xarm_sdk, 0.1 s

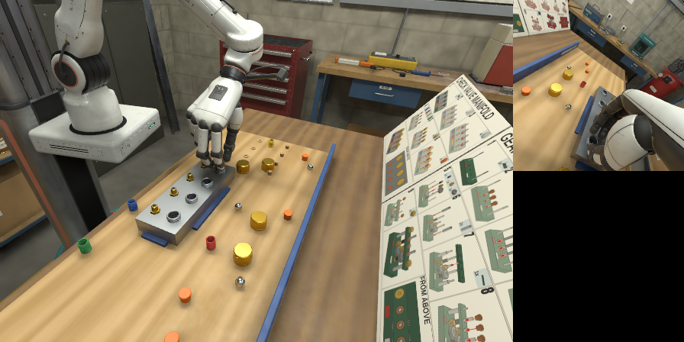R 536 -173 85, -1 -1 -100, -33 -94 1, 19, tips 21 46 177, 33 87 178, 9 87 178, -14 57 88, -30 55 80. Base. Camera 694 -722 454, -10 81 -58, 99 16 6
arm.set_servo_cartesian([536.3, -173.1, 85.1, 179.6, 0.2, -19.1])
arm.set_gripper_position(119)
arm.move_thumb(21.2, 46.5, 176.7)
arm.move_index(33.5, 86.7, 177.9)
arm.move_middle(8.5, 87.1, 177.8)
arm.move_ring(-13.8, 56.6, 87.9)
arm.move_little(-30.3, 55.4, 79.6)
base.move(0.0, 0.0, 0.0)

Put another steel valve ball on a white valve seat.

arm.set_servo_cartesian([567.6, -158.0, 93.6, 179.6, 0.2, -18.1])
arm.set_gripper_position(121)
arm.move_thumb(21.4, 46.1, 176.7)
arm.move_index(33.4, 86.8, 177.9)
arm.move_middle(9.3, 86.6, 177.8)
arm.move_ring(-13.8, 57.6, 92.9)
arm.move_little(-30.3, 56.4, 83.6)
